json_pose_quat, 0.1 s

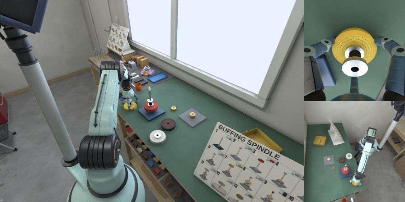R 478 416 23, 0 -1 -100, 71 70 -1, 93, tips 0 -55 147, 48 27 147, -47 27 147. Base. Camera -147 -400 824, 58 54 -61, 64 -76 -6
{"arm": {"position": [0.478, 0.416, 0.023], "rotation": [0.001, 0.388, 0.922, -0.003], "gripper": 0.093, "thumb": [0.000, -0.055, 0.147], "index": [0.048, 0.027, 0.147], "middle": [-0.047, 0.027, 0.147]}, "base": [0.000, 0.000, 0.000]}

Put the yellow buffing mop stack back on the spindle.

{"arm": {"position": [0.478, 0.416, 0.026], "rotation": [0.001, 0.388, 0.922, -0.002], "gripper": 0.079, "thumb": [0.000, -0.041, 0.146], "index": [0.028, 0.016, 0.145], "middle": [-0.028, 0.016, 0.145]}}
